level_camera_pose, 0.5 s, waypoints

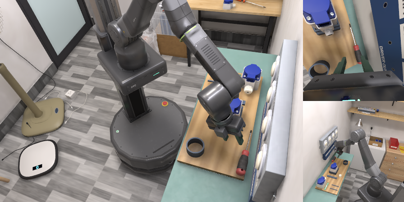R 166 819 470, 32 94 -8, 78 -31 -55, 45. Base. Camera 1750, -11 77 63, 99 15 0
R542705368532594492578469445045 B500500500

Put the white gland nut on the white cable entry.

R532701401546589500539480410052
